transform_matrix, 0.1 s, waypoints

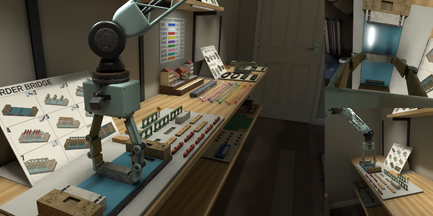R 884 493 66, 0 0 -100, 100 -1 0, 115. Camera 490 1019 430, 42 -86 -29, -90 -44 0
matrix: 0.012 1.000 -0.002 0.884 1.000 -0.012 0.000 0.493 0.000 -0.002 -1.000 0.066; gripper: 0.115

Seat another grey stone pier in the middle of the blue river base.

matrix: 0.020 1.000 0.000 0.884 1.000 -0.020 0.004 0.493 0.004 -0.001 -1.000 0.066; gripper: 0.123
